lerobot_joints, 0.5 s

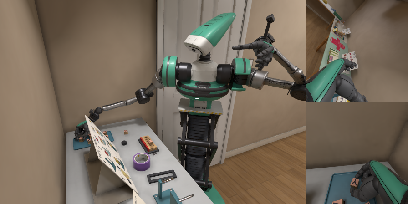R joints -22 37 52 62 68 -34 16, 249 -771 26, 58 13 -81, 22 -97 1, 16, tips 15 24 124, 15 67 125, 6 43 74, -10 41 66, -22 39 60. L joints 74 63 -25 136 -119 74 -39, 426 130 634, 54 -84 -9, -82 -55 18, 96, tips 15 12 123, 21 -106 124, 4 -106 125, -13 -107 122, -28 -104 102. Torso joints 356. Base. Camera 1162 -40 718, -90 -22 -38, -23 97 -1
{"right_j1.pos": -21.5, "right_j2.pos": 36.9, "right_j3.pos": 52.1, "right_j4.pos": 62.4, "right_j5.pos": 67.6, "right_j6.pos": -34.4, "right_j7.pos": 15.7, "right_grip.pos": 17, "right_thumb_x.pos": 15.3, "right_thumb_y.pos": 24.4, "right_thumb_z.pos": 124.1, "right_index_x.pos": 15.0, "right_index_y.pos": 67.5, "right_index_z.pos": 125.1, "right_middle_x.pos": 6.3, "right_middle_y.pos": 43.3, "right_middle_z.pos": 74.3, "right_ring_x.pos": -10.2, "right_ring_y.pos": 40.6, "right_ring_z.pos": 66.0, "right_little_x.pos": -21.6, "right_little_y.pos": 38.8, "right_little_z.pos": 59.7, "left_j1.pos": 73.7, "left_j2.pos": 62.5, "left_j3.pos": -25.4, "left_j4.pos": 135.7, "left_j5.pos": -119.1, "left_j6.pos": 74.1, "left_j7.pos": -39.4, "left_grip.pos": 100, "left_thumb_x.pos": 15.1, "left_thumb_y.pos": 12.0, "left_thumb_z.pos": 123.1, "left_index_x.pos": 21.1, "left_index_y.pos": -105.6, "left_index_z.pos": 124.2, "left_middle_x.pos": 4.0, "left_middle_y.pos": -106.2, "left_middle_z.pos": 125.3, "left_ring_x.pos": -12.6, "left_ring_y.pos": -106.9, "left_ring_z.pos": 121.5, "left_little_x.pos": -28.1, "left_little_y.pos": -104.4, "left_little_z.pos": 102.2, "t1.pos": 356.4, "forward.pos": 0.0, "left.pos": 0.0, "turn_left.pos": 0.0}

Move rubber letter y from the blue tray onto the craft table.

{"right_j1.pos": -21.6, "right_j2.pos": 36.9, "right_j3.pos": 52.1, "right_j4.pos": 62.5, "right_j5.pos": 67.6, "right_j6.pos": -34.4, "right_j7.pos": 15.8, "right_grip.pos": 12, "right_thumb_x.pos": 15.2, "right_thumb_y.pos": 25.7, "right_thumb_z.pos": 124.2, "right_index_x.pos": 15.1, "right_index_y.pos": 63.3, "right_index_z.pos": 125.4, "right_middle_x.pos": 6.1, "right_middle_y.pos": 43.4, "right_middle_z.pos": 73.7, "right_ring_x.pos": -10.3, "right_ring_y.pos": 40.6, "right_ring_z.pos": 66.0, "right_little_x.pos": -21.3, "right_little_y.pos": 38.8, "right_little_z.pos": 59.7, "left_j1.pos": 73.7, "left_j2.pos": 62.5, "left_j3.pos": -25.4, "left_j4.pos": 135.7, "left_j5.pos": -119.1, "left_j6.pos": 74.1, "left_j7.pos": -39.4, "left_grip.pos": 100, "left_thumb_x.pos": 15.0, "left_thumb_y.pos": 12.0, "left_thumb_z.pos": 123.1, "left_index_x.pos": 21.1, "left_index_y.pos": -105.6, "left_index_z.pos": 124.2, "left_middle_x.pos": 4.0, "left_middle_y.pos": -106.2, "left_middle_z.pos": 125.3, "left_ring_x.pos": -12.6, "left_ring_y.pos": -106.9, "left_ring_z.pos": 121.5, "left_little_x.pos": -28.1, "left_little_y.pos": -104.4, "left_little_z.pos": 102.2, "t1.pos": 356.4, "forward.pos": -0.1, "left.pos": -0.2, "turn_left.pos": 0.0}
